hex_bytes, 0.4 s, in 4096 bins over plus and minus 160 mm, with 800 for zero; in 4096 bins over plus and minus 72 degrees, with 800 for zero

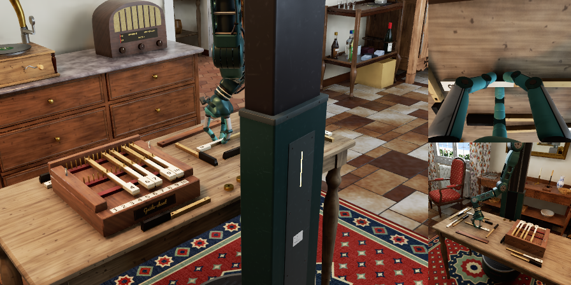R 1 662 1553, 0 100 0, 99 0 17, 17, tips 0 -16 153, 14 8 153, -17 10 154. Base. Camera 680, -1 40 92, 100 3 0

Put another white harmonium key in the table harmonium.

8068007DC800800800FDA8007EA7F77F07F37ED82A7D77F0800800800
